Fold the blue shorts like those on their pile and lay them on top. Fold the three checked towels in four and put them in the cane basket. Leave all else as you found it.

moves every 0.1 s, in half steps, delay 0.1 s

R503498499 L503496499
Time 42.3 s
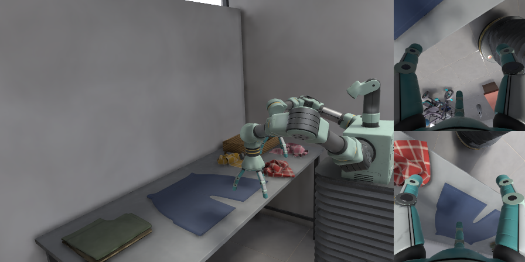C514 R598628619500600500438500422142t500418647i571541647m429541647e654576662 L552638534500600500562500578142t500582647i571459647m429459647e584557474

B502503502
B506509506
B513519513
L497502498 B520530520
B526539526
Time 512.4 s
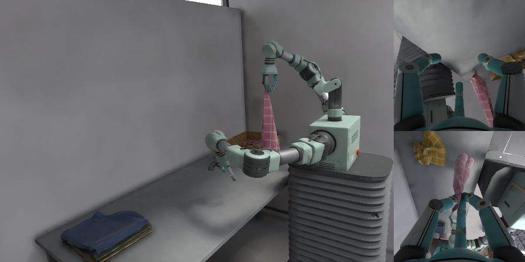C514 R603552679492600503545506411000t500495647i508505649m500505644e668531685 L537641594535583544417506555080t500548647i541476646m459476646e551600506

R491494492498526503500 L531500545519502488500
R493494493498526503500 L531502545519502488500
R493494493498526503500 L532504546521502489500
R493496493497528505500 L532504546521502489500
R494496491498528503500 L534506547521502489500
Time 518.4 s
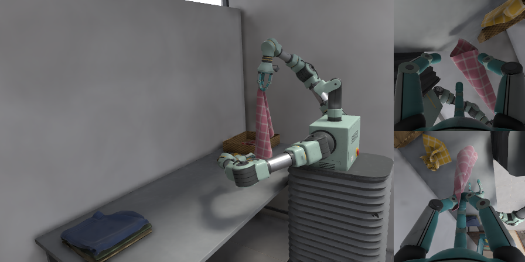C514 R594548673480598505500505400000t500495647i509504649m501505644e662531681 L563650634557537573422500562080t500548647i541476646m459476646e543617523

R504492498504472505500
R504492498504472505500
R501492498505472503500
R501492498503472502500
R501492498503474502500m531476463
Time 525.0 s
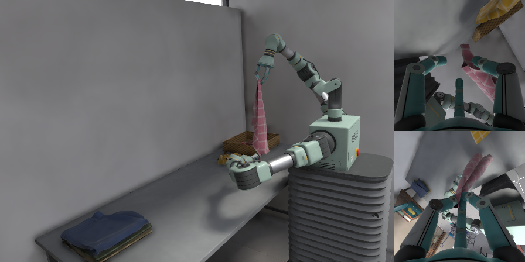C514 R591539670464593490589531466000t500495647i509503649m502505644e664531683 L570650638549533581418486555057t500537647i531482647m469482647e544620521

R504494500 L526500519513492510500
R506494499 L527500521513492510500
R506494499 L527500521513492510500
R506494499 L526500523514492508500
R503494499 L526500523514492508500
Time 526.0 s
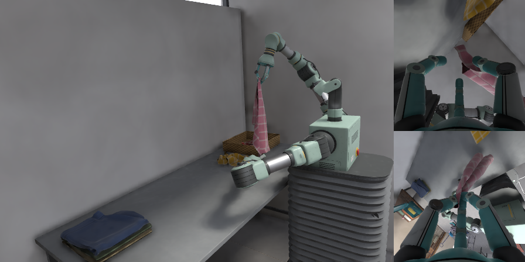C514 R591537670464593490589531466000t500495647i509503649m502505644e664530681 L579651647535523591416466542057t500537647i531482647m469482647e541619528

R504494500 L526500526511492509500
R504494500 L524502529509494508500
R504494500 L523502531507494507500
R504494500 L521504534506496506500
R504494500 L519502538506496506500
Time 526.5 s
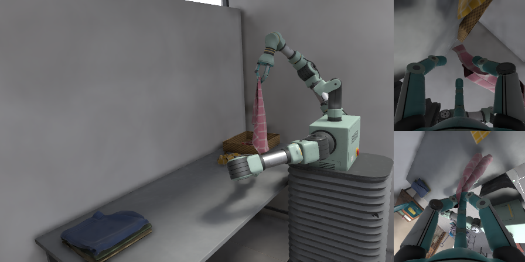C514 R591536670464593490589531466000t500495647i509503649m502505644e663530680 L583652653530518594416459535057t500537647i531482647m468482647e538615539

R504494500 L516504543504496505500
L516504546504494505500
R503494499 L514504546504494505500
L512502545506494506500
R504494500 L510502544504496505500
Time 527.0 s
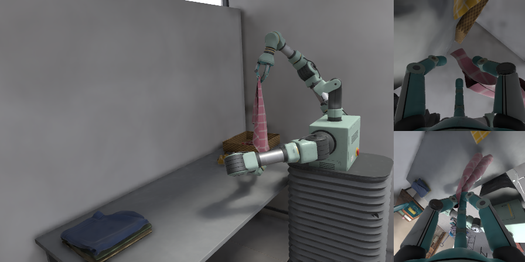C514 R591535670464593490589531466000t500495647i509503649m502505644e663529679 L586653661526516595416455531057t500537647i531482647m468482647e537616551

L511502540504496505500
R506496499 L508502536502498504500
R504496498 L508502529502498504500
L505500522502498504500
L504500517
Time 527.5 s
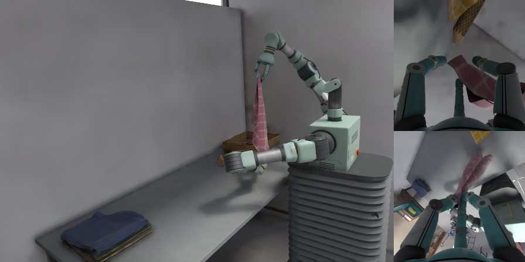C514 R591535670464593490589531466000t500495647i509503649m502505644e663529678 L587654669524515596417452528057t500537647i531482647m468482647e537617559

L503498511
hold
hold
hold
hold
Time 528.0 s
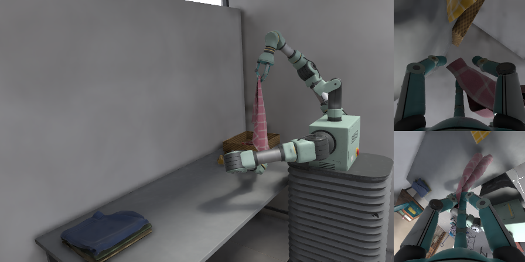C514 R591535670464593490589531466000t500495647i509503649m502505644e663529678 L587654671523514596417451527057t500537647i531482647m468482647e537618561

Lt500495500i495503500m505503500
L503496499
Lt500495500i495503500m505503500
Lt500495500i495503500m505503500
Lt500495500i495503500m505503500
Lt500495500i495503500m505503500
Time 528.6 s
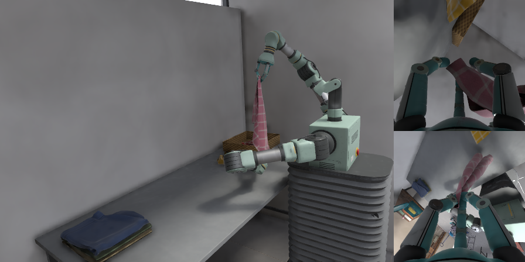C514 R591535670464593490589531466000t500495647i509503649m502505644e663529678 L587654671523514596417451527040t500529647i524486647m476486647e537618561

Lt500495500i495503500m505503500
Lt500495500i495503500m505503500
Lt500495500i495503500m505503500
Lt500495500i495503500m505503500
Lt500495500i495503499m505503499
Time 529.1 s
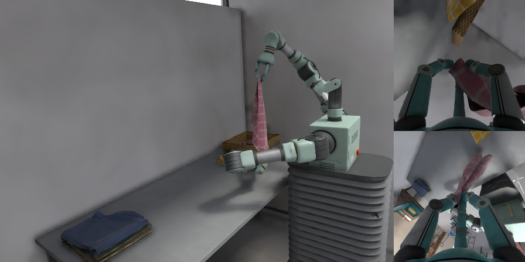C514 R591535670464593490589531466000t500495647i509503649m502505644e663529678 L587654671523514596417451527024t500521647i517490647m483490647e537618561

Lt500495500i495503499m505503499
Lt500495500i495503500m505503500
Lt500495500m504502500
Lt500495500i496502500m504502500
Lt500495500i495503500m505503500
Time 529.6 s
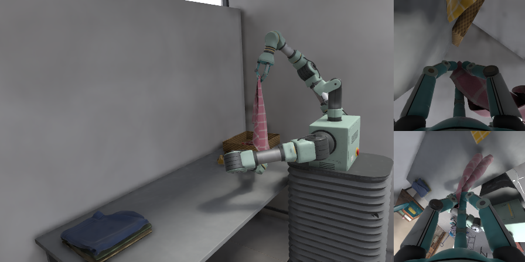C514 R591535670464593490589531466000t500495647i509503649m502505644e663529678 L587654671523514596417451527009t500513647i511494647m490494647e537618561

Lt500495500i495503500
Lt500495500i495503500m505503500
Lt500495500i494504499m506503499
Lt500493499i493504499
Lt500496499m504502498
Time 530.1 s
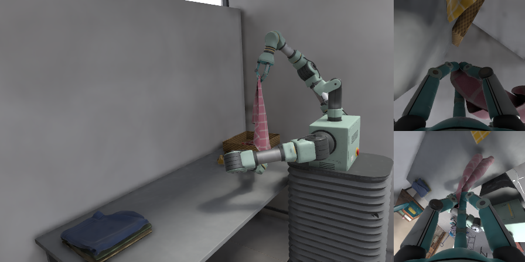C514 R591535670464593490589531466000t500495647i509503649m502505644e663529678 L587654671523514596417451527002t500509648i508496649m492495649e537618561

Lt500483491i479512486m521512487
Lt500471481i465520469m535520470
Lt500463471i458525453m543525454
Li458524453
L503496499
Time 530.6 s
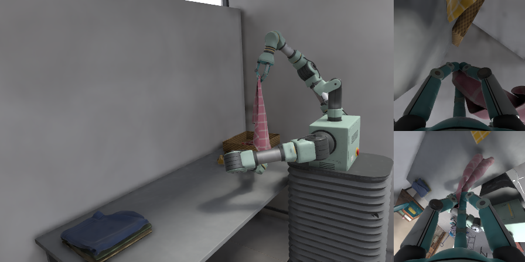C514 R591535670464593490589531466000t500495647i509503649m502505644e663529678 L587654671523514596417451527000t500508648i506496649m492496648e537618561

hold
L503494502
hold
L503494502
hold
L503494499
hold
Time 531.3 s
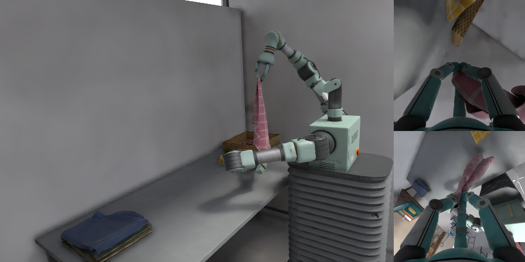C514 R591535670464593490589531466000t500495647i509503649m502505644e663529678 L587653671523514596417451527000t500508648i506496649m492496648e537617561

L503494502
hold
hold
hold
hold
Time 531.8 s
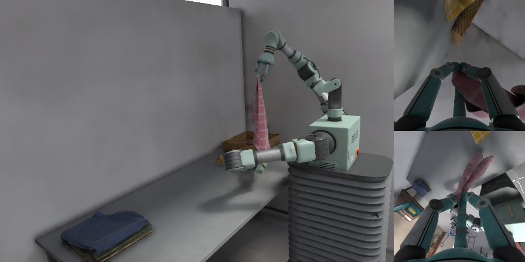C514 R591535670464593490589531466000t500495647i509503649m502505644e663529678 L587653671523514596417451527000t500508648i506496649m492496648e537617562

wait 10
R504500500 L499496494
R504504500 L496494491497500501500
R504508500497500501500 L491492485
R504510498 L488492481494502501500
R503514499494500501500 L484492476494502501500
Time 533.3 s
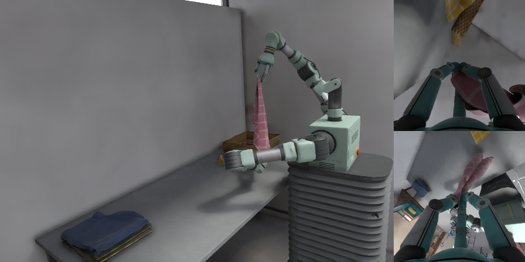C514 R591536670464593489589531466000t500495647i509503649m502505644e663530680 L586652670523515596417451528000t500508648i506496649m492496648e537615559

R503516499494500501500 L482490472493504503500e497468467
R504520500493500500500 L480488468492504502500e497464463
R504524500493500500500 L476486466489504503500e500464458
R503528502490500501500e497528543 L472486461489504503500e500466451
R503530502490500501500e496532545 L470484458488504504500e503466443
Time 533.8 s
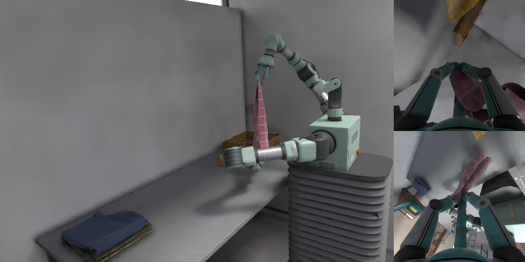C514 R591540670464592486589529464000t500495647i509503649m502505644e664533687 L582651664525521594419452532000t500508648i506496649m492496648e536609551

R504532500491502499500e495532542 L467484451486506503500e506466438
R504534500492502497500 L464480449486506503500e507464432
R503534499494504499500 L461480445485506502500e511468429
R503536499494502499500 L460480444485506505500
R503538499494502499500 L460482444483506504500
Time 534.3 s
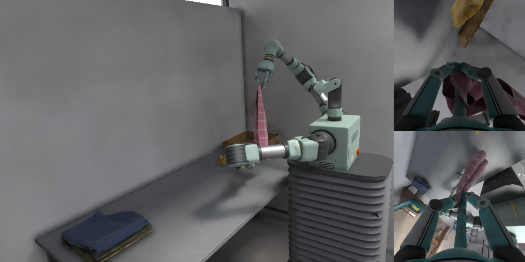C514 R591547670464591481588526462000t500495647i509503649m502505644e665539695 L574648654528530591421453540000t500508648i506496649m492496648e538601538

R504538500495502497500 L460478444483506504500
R504538500495502497500 L460478444483506504500
R504538500495504497500 L460478444483506504500
R504538500494504499500 L460478444485506505500
R503538499494504499500 L462478443486506503500
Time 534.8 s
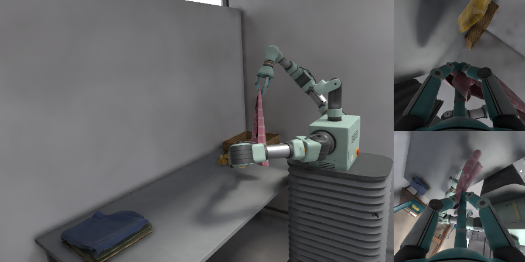C514 R591555670466591478588523459000t500495647i509503649m502505644e665544701 L565645642531541586424456548000t500508648i506496649m492496648e542597524

R503538502494502499500 L462480443485506502500
R504538500495502497500 L462480443485506502500
R503538502495502497500 L461478445483506504500
R504538500495502497500 L460478444483506504500
R503538499494502499500 L460478444482506506500
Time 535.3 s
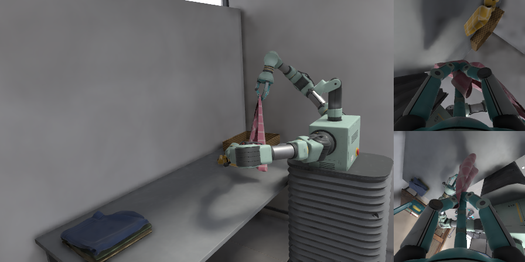C514 R591563670467591476588520457000t500495647i509503649m502505644e664550706 L557642631533550580427460555000t500508648i506496649m492496648e547595515

R503538499494502499500 L461480442481506507500
R504538500495504497500 L461480442480508509500m542524455
R503536502495504497500 L462480441482508510500
R503536502495504497500 L460480440482508510500
R502538501495502497500 L459480437482508510500
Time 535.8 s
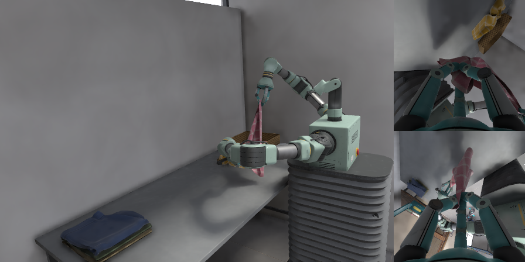C514 R591571670468591473587517454000t500495647i509503649m502505644e664556710 L549638619534561572431464563000t500508648i506496649m492496648e550593509

R504538500 L460480440480508509500
R504538500498502496500 L460480440480508509500
R504538500498504496500 L462480441480506509500
R504538500499504494500 L463478442480506509500
R503538499498504496500 L464476444480506509500
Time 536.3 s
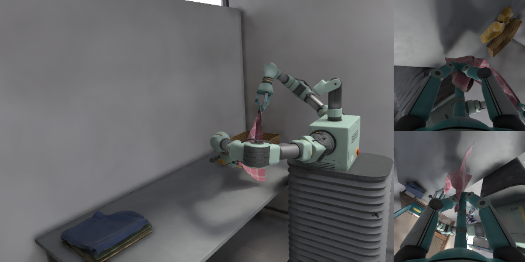C514 R591579670470591471587514452000t500495647i509503649m502505644e664561714 L540635606533571562437468571000t500508648i506496649m492496648e552591506

R503536499498504496500 L465476447480508509500
R502538501 L465474450480508509500
R503538502498504496500 L468472454480508509500
R503538502500502496500 L470470458479508511500
R504538500499504494500 L473466460480508513500
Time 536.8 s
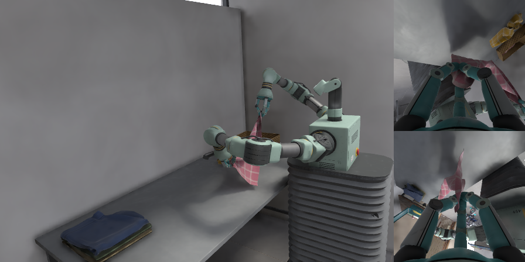C514 R591587670472591471586511450000t500495647i509503649m502505644e663566716 L532631595531581550442474577000t500508648i506496649m492496648e553587507

R503536499 L474460462479508515500
R503536499498504496500 L475454465479506515500
R503536499 L476450466479506515500e495470523
R504536500499502494500 L477448469479506515500
R504536500 L480446471482506514500
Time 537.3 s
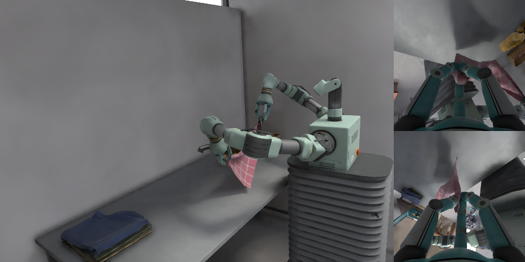C514 R591595670474592471585508448000t500495647i509503649m502505644e663570718 L526623587525590537448480583000t500508648i506496649m493496648e553581510

R503532499499502497500 L483446475482506514500
R503528499499504497500 L486446477483506513500
R504526500 L488450481484506511500
R504524500499502497500 L489452484486506510500
R503520502499502497500 L491458485487504509500e498474522
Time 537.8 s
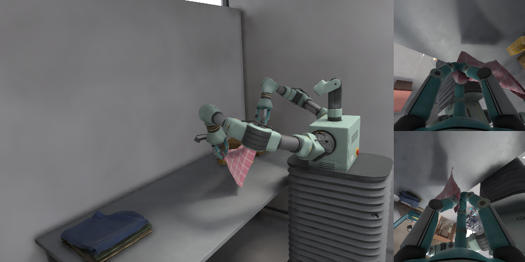C514 R591602669476593471585506447000t500495647i509503649m502505644e662574720 L522614582518595525453486587000t500508648i506496649m493496648e553574513

R502516501 L493462489487504509500e500480519
R502514501 L496468491490502508500
R503512499 L497474493491502506500
R504510500498502499500 L499478494
L500484496496502502500m542524456
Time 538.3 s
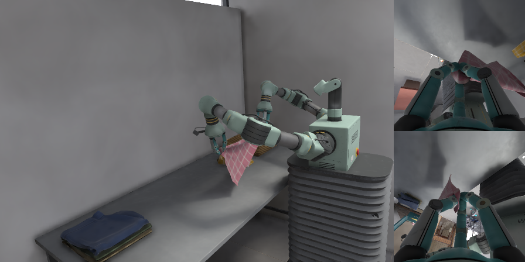C514 R591605670477593471584504446000t500495647i509503649m502505644e662576720 L520607580514597518455490589000t500508648i506496649m493496648e554570516

hold
R503498499500500500500
hold
hold
hold
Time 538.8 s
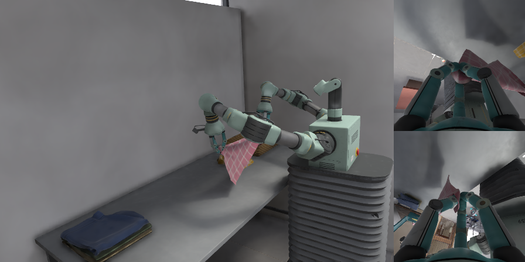C514 R591606670477593470584504446000t500495647i509503649m502505644e662576720 L520606579513598516456491589000t500508648i506496649m493496648e554569516

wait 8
R504502500 L503500502
R503506499 L502506501
R503510499 L502512501
R500514500501500498500 L500518500499500502500
R500520500 L500524500
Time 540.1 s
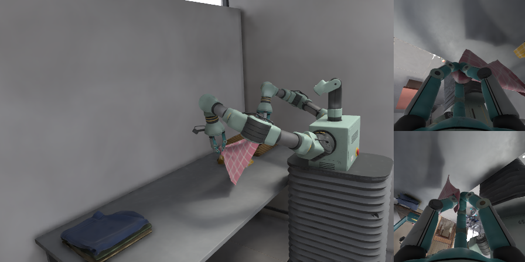C514 R591607669477593471584504446000t500495647i509503649m502505644e662577721 L520608579513598516456491589000t500508648i506496649m493496648e554570516

R500524500 L499528502
R499528502503500499500 L498534503499500502500
R499532502 L495536504
R496536502503502499500 L492542505499500502500
R493538503501502498500 L489544507
